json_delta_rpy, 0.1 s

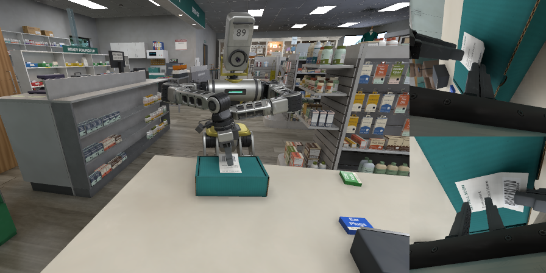R 568 -99 115, 4 20 -98, -100 7 -3, 26. L 494 -90 103, 82 -5 -57, -57 3 -82, 0. Base. Camera 1216 -219 446, -94 4 -35, 5 100 0

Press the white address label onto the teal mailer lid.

{"right": {"position": {"x": -0.1, "y": -0.3, "z": -8.4}}}
